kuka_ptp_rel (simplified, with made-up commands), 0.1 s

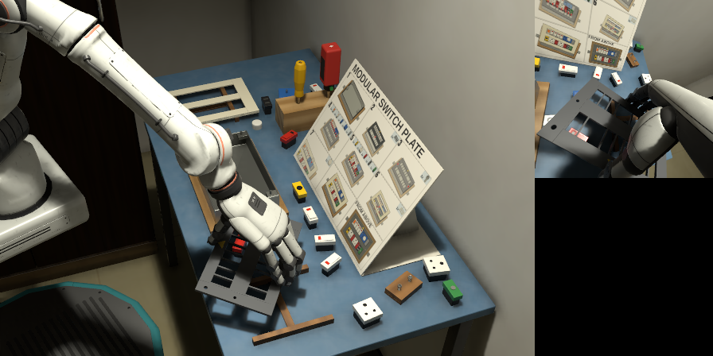R joints 58 18 113 -1 28 -16, 385 -456 88, -12 17 -98, 59 -78 -20, 136, tips 22 -18 174, 30 154 174, 5 153 176, -18 153 171, -39 140 149. Torso joints 496. Base. Camera -160 -1231 1155, 45 59 -67, 79 -61 -1

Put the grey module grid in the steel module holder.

PTP_REL {A1 -1.76, A2 -0.34, A3 -0.39, A4 -5.70, A5 3.02, A6 9.69}
GRIP(135.5)
SET_thumb({thumb_x -1.4, thumb_y -0.1, thumb_z -0.6})
